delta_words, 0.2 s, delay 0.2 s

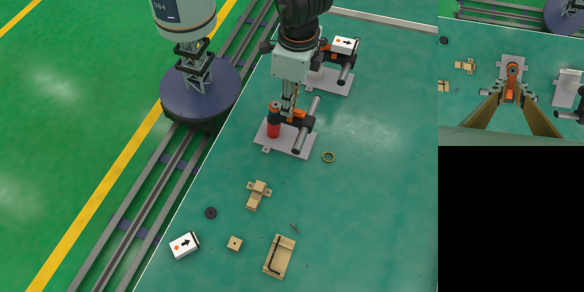R 129 754 589, 0 100 0, 42 0 91, 19. Camera 922, -8 85 53, 100 9 0

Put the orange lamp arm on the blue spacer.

R tipaway 0 open 32
